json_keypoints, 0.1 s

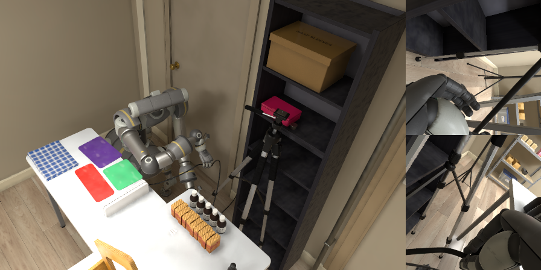R 710 69 854, -1 9 -100, 99 -11 -2, 2, tips 12 30 106, 15 46 106, 3 42 105, -10 38 103, -23 40 92. L 775 51 489, 83 -46 32, -55 -62 56, 30, tips 13 -17 104, 17 -60 105, 3 -60 105, -10 -61 102, -23 -64 92. Camera 1652 -919 2293, -53 53 -66, 67 74 4
{"right": {"points": [710.4, 57.6, 973.1, 698.8, 70.0, 853.8, 720.5, 67.7, 853.4], "thumb": [12.1, 29.6, 105.8], "index": [15.5, 45.8, 106.3], "middle": [3.5, 42.4, 105.2], "ring": [-10.4, 38.4, 102.6], "little": [-23.3, 39.6, 92.0]}, "left": {"points": [675.0, 106.2, 450.8, 760.7, 35.5, 502.6, 788.6, 66.6, 474.6], "thumb": [12.8, -17.2, 104.2], "index": [17.5, -59.9, 105.1], "middle": [3.0, -60.3, 105.2], "ring": [-10.3, -60.6, 102.4], "little": [-23.0, -64.4, 92.0]}}

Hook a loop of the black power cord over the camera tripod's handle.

{"right": {"points": [710.5, 57.7, 974.0, 699.8, 70.2, 854.7, 719.7, 68.0, 854.4], "thumb": [15.0, 54.1, 96.4], "index": [16.3, 30.4, 100.8], "middle": [3.9, 36.5, 102.2], "ring": [-10.4, 38.3, 102.6], "little": [-23.3, 39.4, 91.9]}, "left": {"points": [687.8, 95.1, 449.9, 775.4, 26.4, 499.7, 799.4, 53.2, 475.5], "thumb": [12.8, -20.1, 104.2], "index": [17.5, -55.9, 105.1], "middle": [3.0, -55.3, 105.2], "ring": [-10.3, -55.6, 102.3], "little": [-23.0, -60.4, 92.0]}}
